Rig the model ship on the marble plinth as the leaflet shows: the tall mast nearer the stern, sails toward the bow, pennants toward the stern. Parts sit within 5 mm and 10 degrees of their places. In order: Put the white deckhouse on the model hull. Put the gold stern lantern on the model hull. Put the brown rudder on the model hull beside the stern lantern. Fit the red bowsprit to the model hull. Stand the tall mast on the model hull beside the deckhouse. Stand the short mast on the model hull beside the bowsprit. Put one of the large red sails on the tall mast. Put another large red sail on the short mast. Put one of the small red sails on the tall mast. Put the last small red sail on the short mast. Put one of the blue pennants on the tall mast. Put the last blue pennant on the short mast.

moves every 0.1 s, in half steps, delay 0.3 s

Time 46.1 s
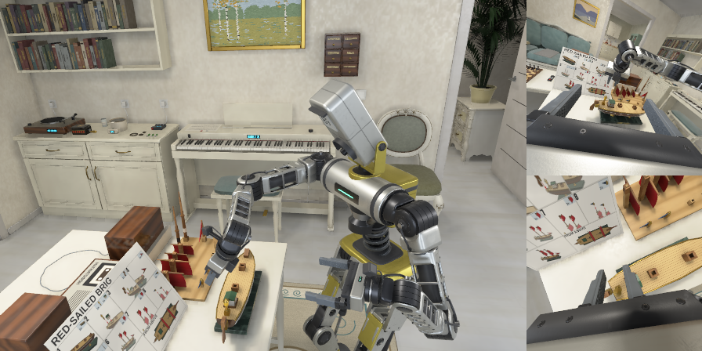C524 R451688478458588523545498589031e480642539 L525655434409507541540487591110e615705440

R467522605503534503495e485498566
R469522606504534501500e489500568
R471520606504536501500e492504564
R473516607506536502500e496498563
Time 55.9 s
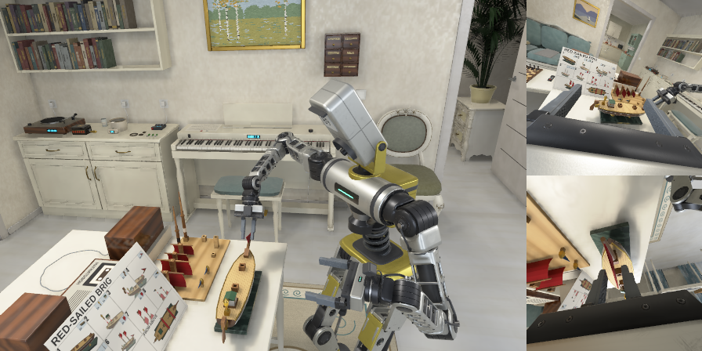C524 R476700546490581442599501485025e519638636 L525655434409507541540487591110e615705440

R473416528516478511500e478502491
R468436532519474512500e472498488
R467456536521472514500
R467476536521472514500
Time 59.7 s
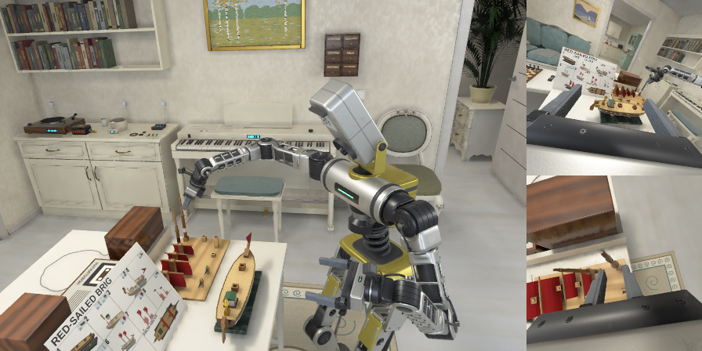C524 R405695598451586508516499599028e497639621 L525655434409507541540487591110e615705440

R489522501
R494512500
hold
hold
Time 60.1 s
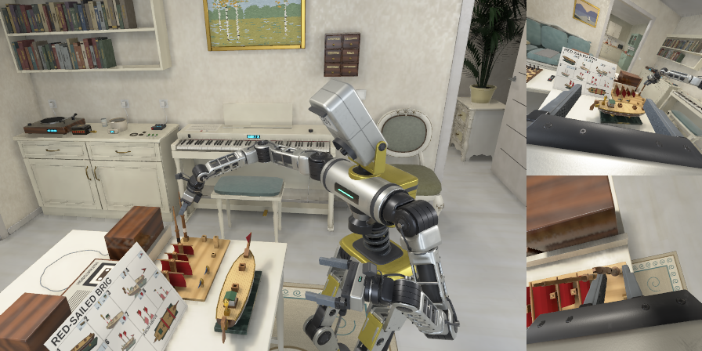C524 R401701598451587508516500599028e494641619 L525655434409507541540487591110e615705440

R500500500500500500471
hold
hold
hold
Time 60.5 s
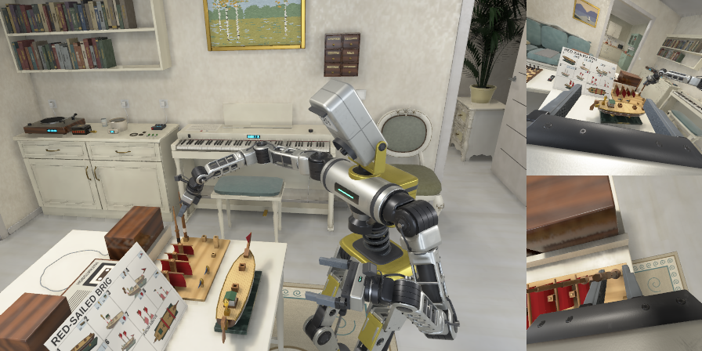C524 R400702598451587508516500599028e494641618 L525655434409507541540487591110e615705440

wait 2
R500482500
R500464500
R504452495
R509446484
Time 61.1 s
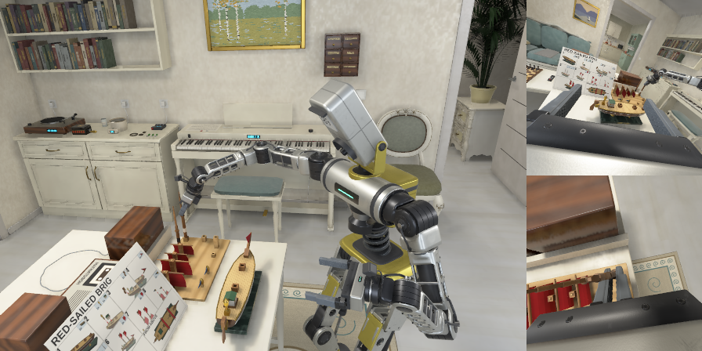C524 R400702598451587508516500599008e494641618 L525655434409507541540487591110e615705440

R524446459
R537446436
R546452422
R549462416
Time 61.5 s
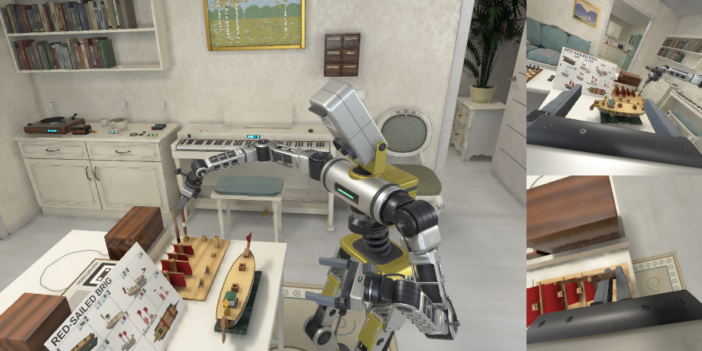C524 R401693597451587508516500599008e495639620 L525655434409507541540487591110e615705440

R551468413
R552472409e484488483
R552474409e481486478
R552476409
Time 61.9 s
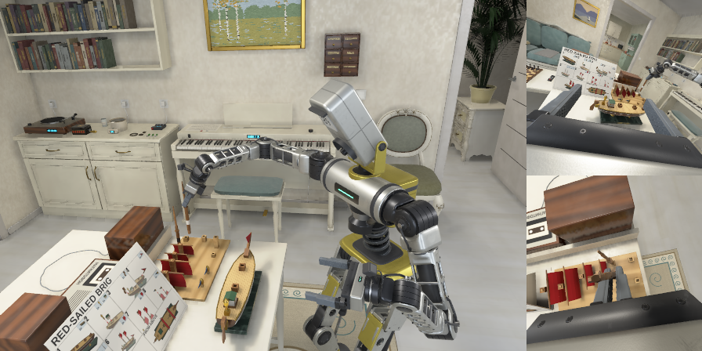C524 R411682581450586508516500599008e496637620 L525655434409507541540487591110e615705440

R554478409
R554476409
R553478411
R554478409
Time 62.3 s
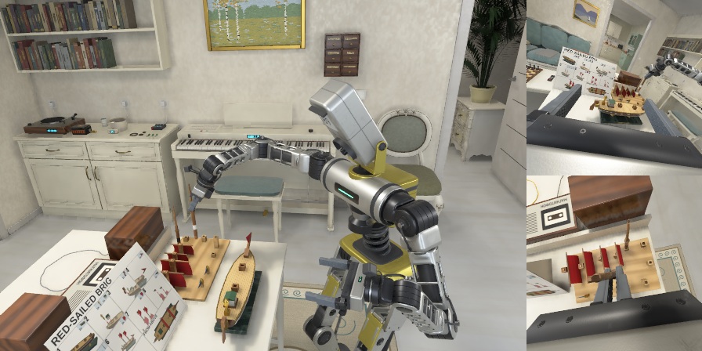C524 R423676561450586508516500599008e492635616 L525656434409507541540487591110e615705440

R554480409e466478438
R553480411
R553480411
R555482410
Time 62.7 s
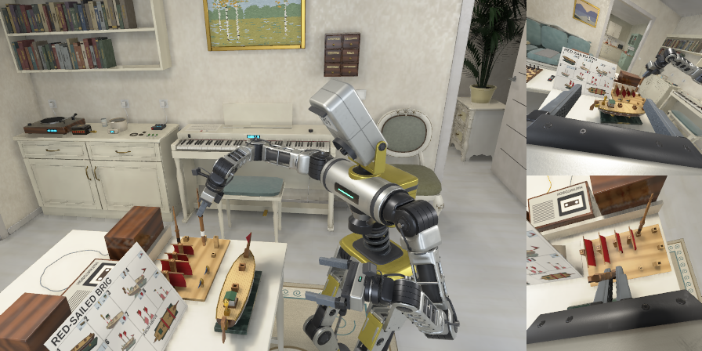C524 R435671541451587508516500599008e484633605 L525655434409507541540487591110e615705440

R555484410
R555488410e485468410
R557496410e495450411
R557504412e502454409
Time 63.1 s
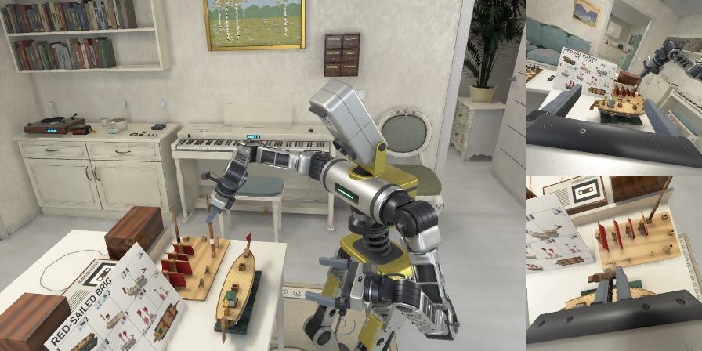C524 R447667522451587508516500599008e478629589 L525655434409507541539487591110e615705440

R553520420502498501500
R545536430
R530542455
R514538479498500499500
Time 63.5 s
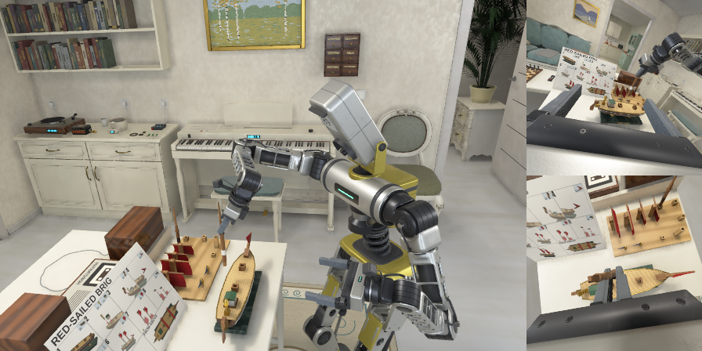C524 R460666502451587508516500599008e476620569 L525655434409507541539487591110e615705440

R504522493
R502508499
hold
hold
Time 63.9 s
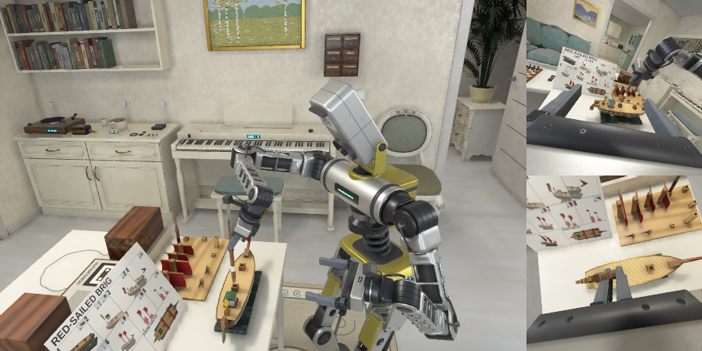C524 R467674492450586508516499599008e476623557 L525655433409507541539487591110e615705440

hold
R499508502
R501518504
R501522504
R500522500
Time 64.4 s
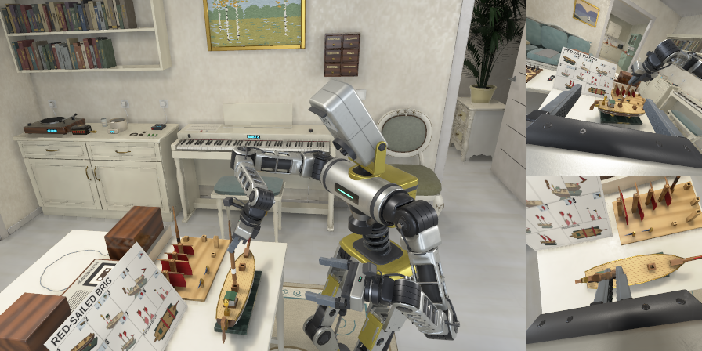C524 R467675491451587508516500599008e476624557 L525655434409507541540487591110e615705440

R500524500
R500522500
R500512500
R500504500
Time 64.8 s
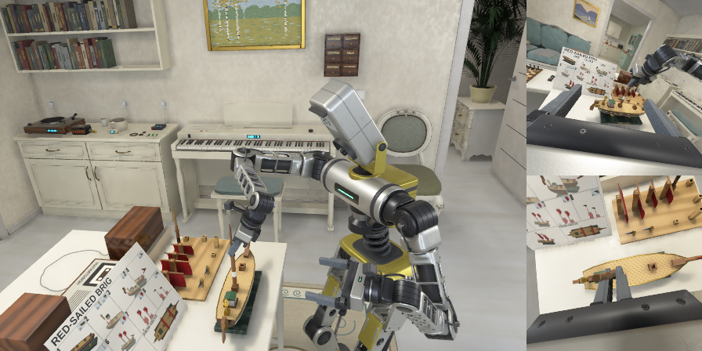C524 R467680492450587508515500599008e475626557 L525655434409507541540487591110e615705440

hold
hold
R500504500499500498520
hold
R500504500500500500500
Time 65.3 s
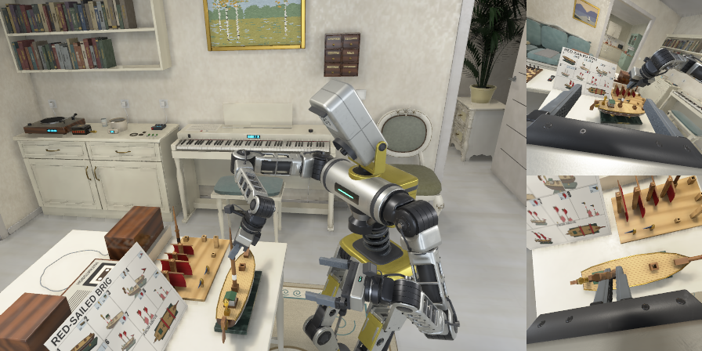C524 R467681492450586508516500599008e475627557 L525655434409507541540487591110e615705440

hold
hold
hold
R513478500
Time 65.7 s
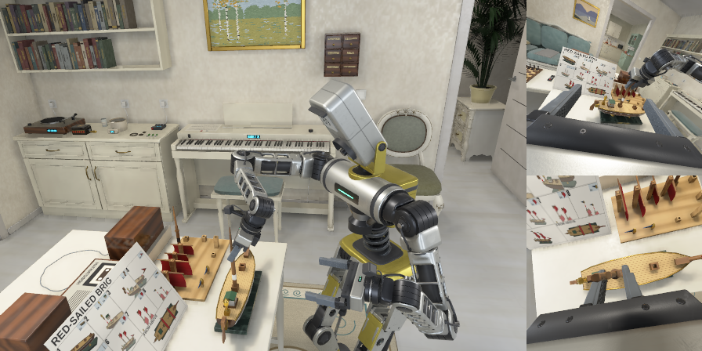C524 R467682492451587508516500599028e475627557 L525655434409507541540487591110e615705440

R526452497e507468492
R539428495e515434490
R547412497e526410491
R550406508e533404501
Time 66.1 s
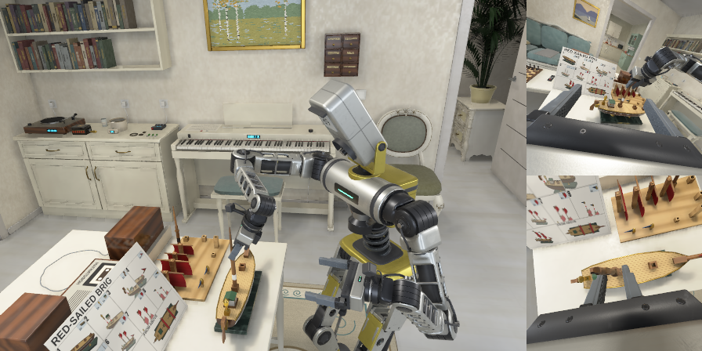C524 R470677492451587508516500599028e476624557 L525655434409507541540487591110e615705440

R544408519e539404518
R529428538e533422537
R510452553e517458555
R487482573e501494575
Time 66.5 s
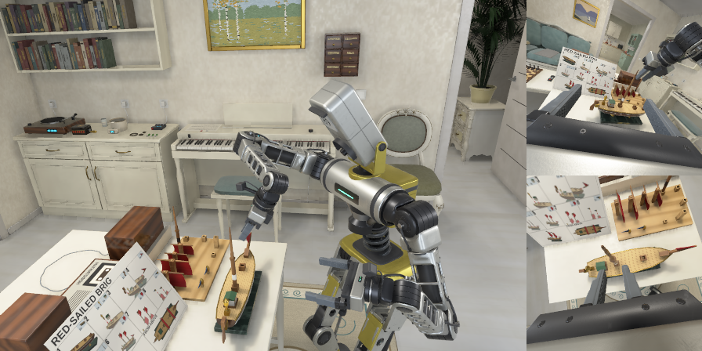C524 R480658493450586508515500599028e483604557 L525656433409507541540487591110e615705440

R467504586
R452518592
R445526590
R439530586
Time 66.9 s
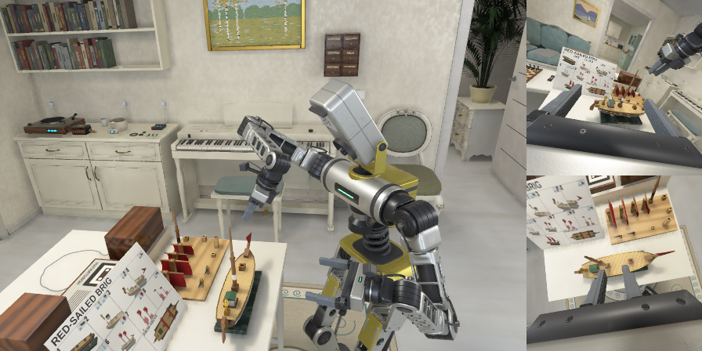C524 R479652506450586508515500599028e485599568 L525656433409507541540487591110e615705440

R434532583
R430534577e518544582
R426536574e522542573
R425536572
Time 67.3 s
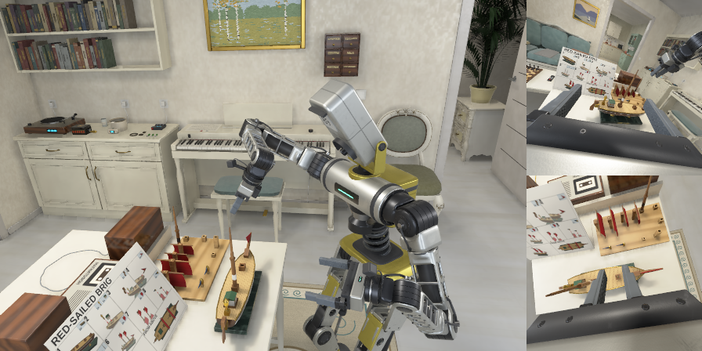C524 R466657525451587508515500599028e484608591 L525655433409507541540487591110e615705440

R425540570
R424542569
R424544567
R425546566
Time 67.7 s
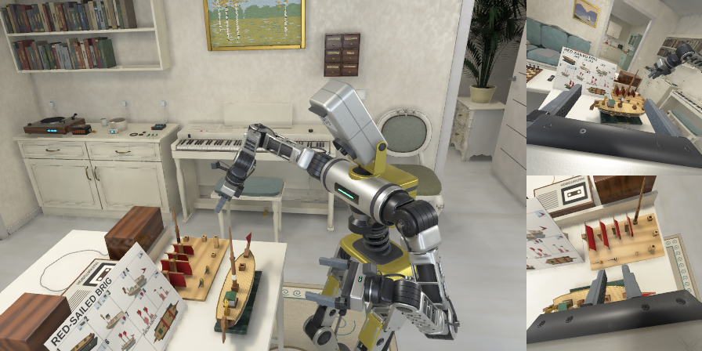C524 R448666543451587508516500599028e490621610 L525655434409507541540487591110e615705440

R425546564
R425548564
R424550561
R424554559
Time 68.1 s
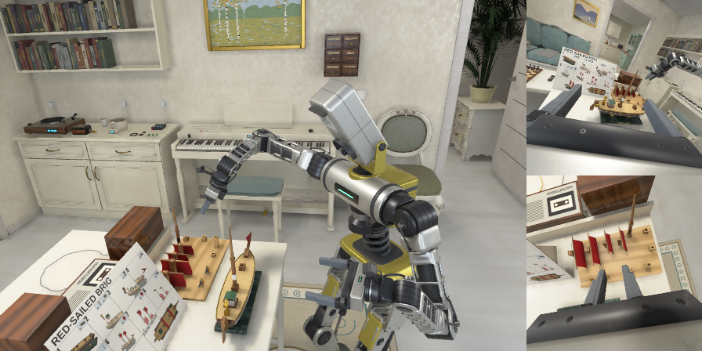C524 R433675556451587508516500599028e493627616 L525655434409507541540487591110e615705440

R425556557
R429558552
R435556544e480508477
R452548528e481504478
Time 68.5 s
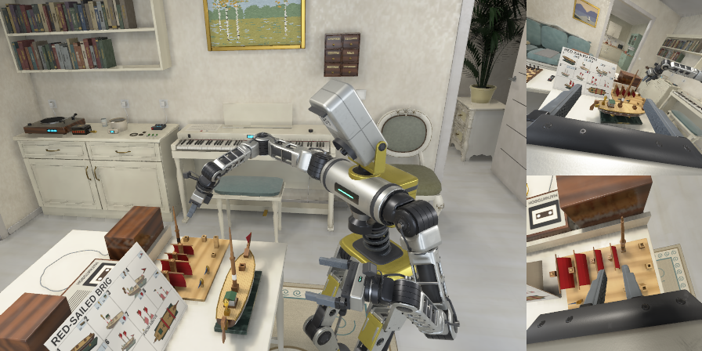C524 R416687570451587508516500599028e494631617 L525655434409507541540487591110e615705440

R469536514
R485520502
hold
hold
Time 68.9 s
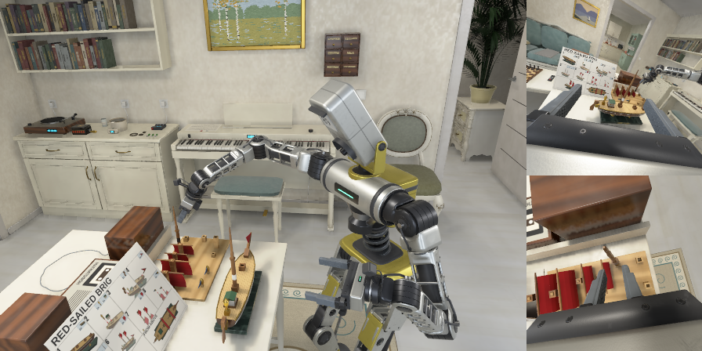C524 R404699579451587508516500599028e489634613 L525655434409507541539487591110e615705440

hold
R500500500
hold
hold
R491514502
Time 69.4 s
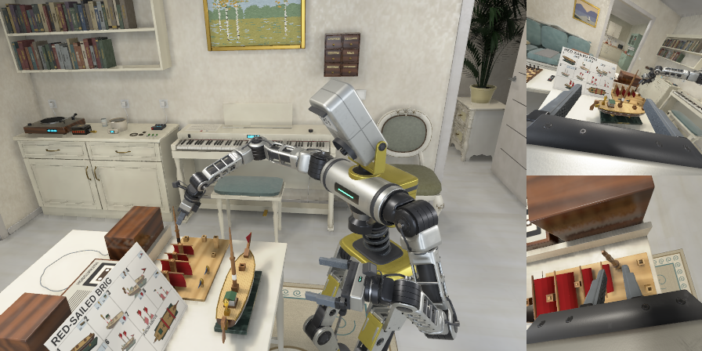C524 R403700579450587508516500599028e489634612 L525655434409507541540487591110e615705440

R482528503
R479534502
R480530503
R484526504502502501500
R487520500
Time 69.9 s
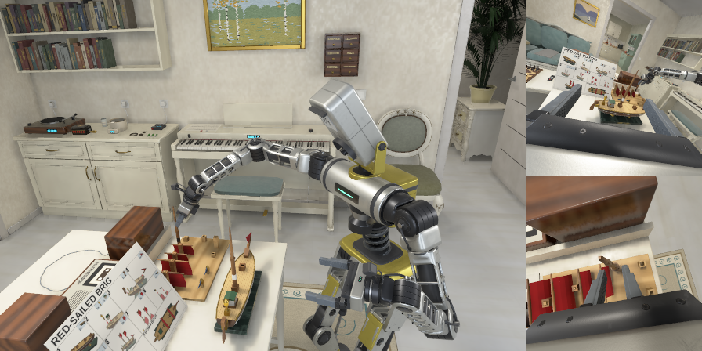C524 R401704579451587508516500599028e488635610 L525655434409507541540487591110e615705440

R494512500500500500500
hold
hold
R500500500500500500472
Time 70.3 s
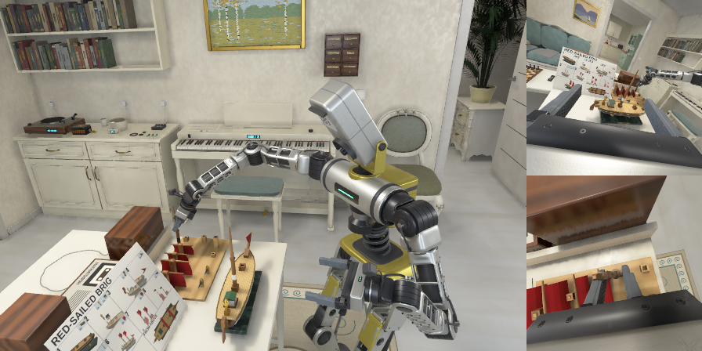C524 R397709579451587509516499599028e485637606 L525655433409507541539487591110e615705440

hold
hold
hold
hold
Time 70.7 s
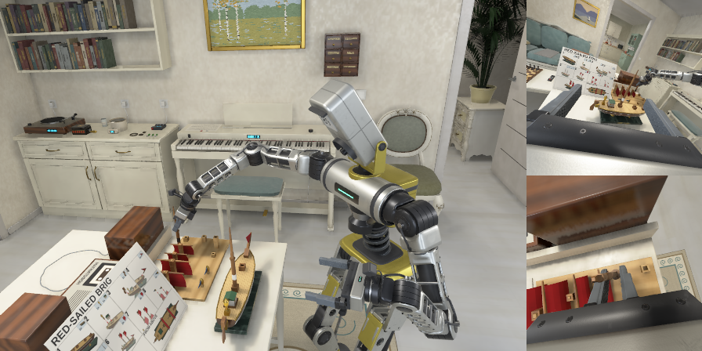C524 R397710579451587508516500599008e485637606 L525655434409507541540487591110e615705440

hold
R500484500
R500466500
R505450497
R513444491
R531440478
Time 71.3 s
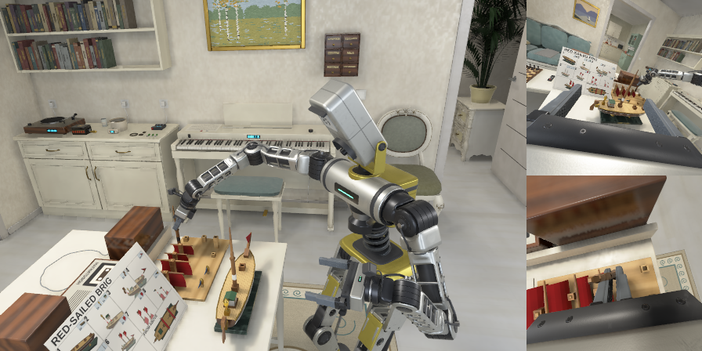C524 R397707580451587509516500599008e485637606 L525655434409507541540487591110e615705440

R551438461
R566442453
R572452446e516480517
R575460443
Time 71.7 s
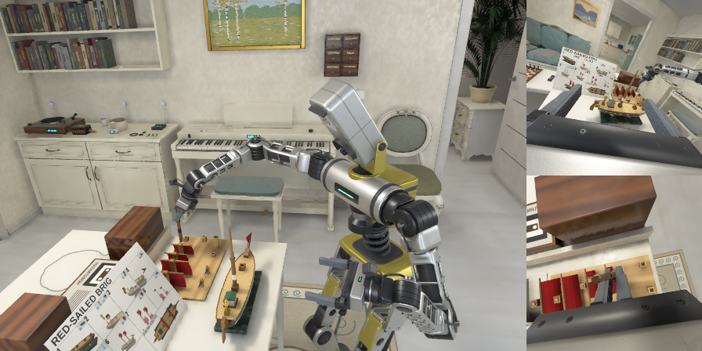C524 R402695576450586508516500599008e488633610 L525655434409507541540487591110e615705440

R578464441
R578466439
R576468439
R577472437
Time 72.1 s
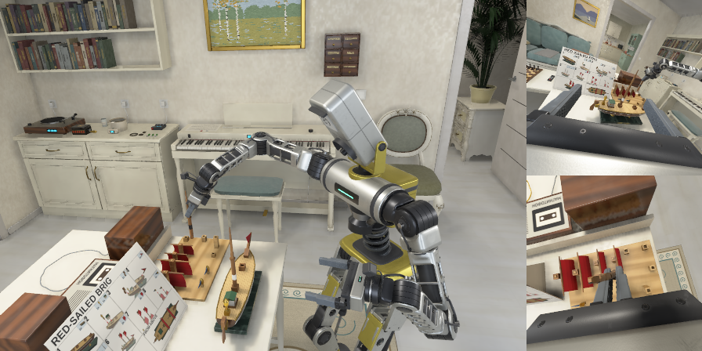C524 R418684564450586508516500599008e491629615 L525656433409507541540487591110e615705440

R578474433e486476477
R578478433e482472470
R578480433e478472460
R576484431
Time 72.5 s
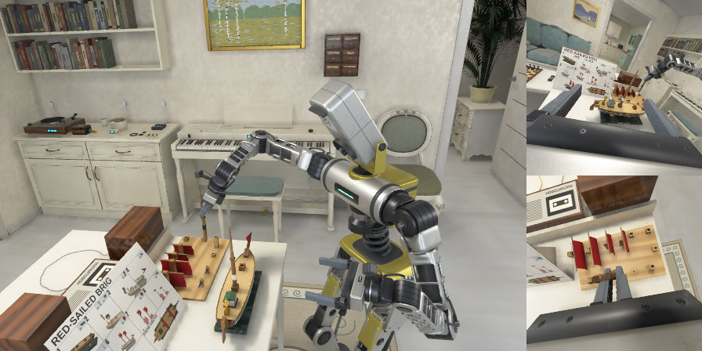C524 R437676549450586508516500599008e490626612 L525655434409507541540487591110e615705440

R576488431
R576498431
R574508432
R567524436e474482424
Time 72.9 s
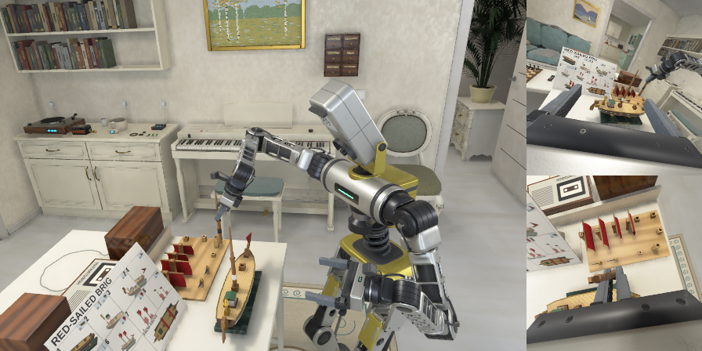C524 R454673535450586509516500599008e485620602 L525655434409507541539487591110e615705440

R556538445
R535542464
R517538484
R506522495
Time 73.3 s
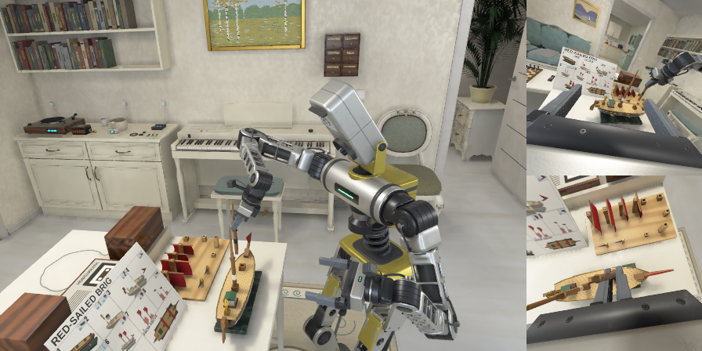C524 R469677521450586509516499599008e479617585 L525655433409507541539487591110e615705440

R502506499500498500500
R500500500
hold
hold
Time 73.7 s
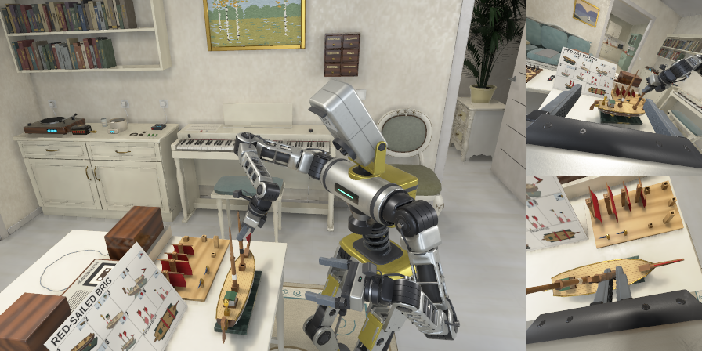C524 R472683519451587508516499599008e478619582 L525655434409507541540487591110e615705440

hold
R498508501
R495516503498500499500
R496520501
R499520502
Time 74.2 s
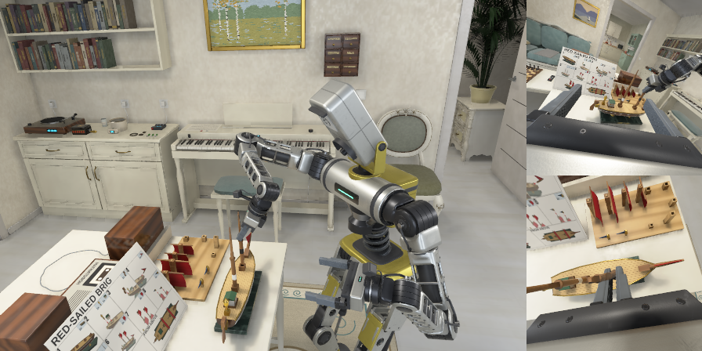C524 R471683519451587508516499599008e478619582 L525655434409507541540487591110e615705440

R500522500
R500522500
R500514500
hold
